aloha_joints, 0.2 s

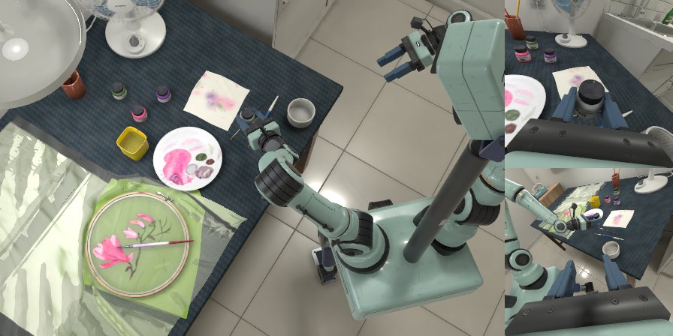R joints 9 13 20 91 34 74 95, 343 -29 308, -11 84 -53, 97 -2 -23, 50. L joints 70 16 51 140 3 -52 150, 373 361 116, 87 29 -41, 31 -95 0, 45. Torso joints 254. Camera -339 534 1661, 33 -9 -94, -22 -97 2
[1.223, 0.271, 0.886, 2.450, 0.058, -0.913, 2.613, 0.48, 0.152, 0.221, 0.344, 1.597, 0.597, 1.283, 1.658, 0.54, 0.254]

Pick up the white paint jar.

[1.219, 0.325, 0.950, 2.449, -0.266, -0.760, 2.628, 0.37, -0.158, 0.353, 0.302, 1.434, 0.153, 1.188, 2.180, 0.54, 0.253]
